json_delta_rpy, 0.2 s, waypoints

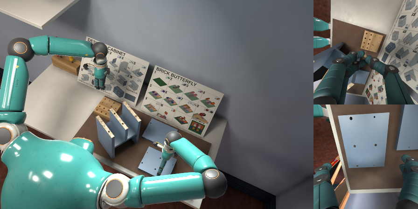R 355 -327 100, 0 0 -100, 100 1 0, 126, tips 0 -87 138, 12 86 139, -12 86 139. L 491 117 285, 0 -1 -100, 98 22 -1, 0, tips 0 7 145, 12 -10 147, -12 -4 145. Base. Camera -193 -351 1284, 58 14 -80, 41 -90 13

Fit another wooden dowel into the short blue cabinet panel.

{"right": {"position": {"x": -1.0, "y": 0.5, "z": -0.6}, "rotation": {"roll": -0.1, "pitch": 0.2, "yaw": 0.0}, "thumb": {"thumb_x": 0.0, "thumb_y": 0.1, "thumb_z": 0.1}, "index": {"index_x": 0.0, "index_y": -0.6, "index_z": 0.5}, "middle": {"middle_x": 0.0, "middle_y": -0.8, "middle_z": 0.5}}, "left": {"position": {"x": -11.6, "y": -20.9, "z": 37.6}, "rotation": {"roll": 0.1, "pitch": 0.7, "yaw": 8.4}, "thumb": {"thumb_x": 0.0, "thumb_y": -5.9, "thumb_z": -2.9}, "index": {"index_x": 0.0, "index_y": 7.9, "index_z": -3.0}, "middle": {"middle_x": 0.0, "middle_y": 0.7, "middle_z": -0.6}}, "base": {"forward": -0.6, "left": 0.3, "turn_left": 0.0}}
